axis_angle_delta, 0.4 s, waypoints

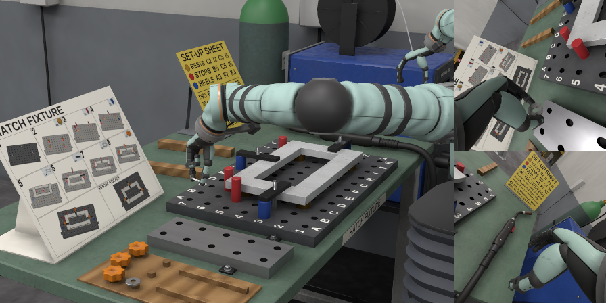R 411 -440 187, 0 0 -100, 100 -8 0, 64, tips 13 1 104, 18 78 105, 3 77 105. L 525 408 110, -2 14 -99, -95 29 6, 13, tips 12 -22 104, 12 -56 105, 6 -38 53. Base. Camera -351 1454 623, 58 -75 -32, -79 -61 0

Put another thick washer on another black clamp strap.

right position: 0.0 0.0 0.0; rotation: 1.00 0.02 0.02 0.2; thumb: 0.0 -0.1 0.0; index: 0.0 0.0 0.0
left position: 3.7 -14.2 -0.1; rotation: -0.75 0.33 -0.57 15.7; gripper: 0.0; thumb: 0.1 -1.1 -0.2; index: 0.2 1.0 -0.2; middle: 0.0 0.0 0.0
base: 0.0 0.0 0.0
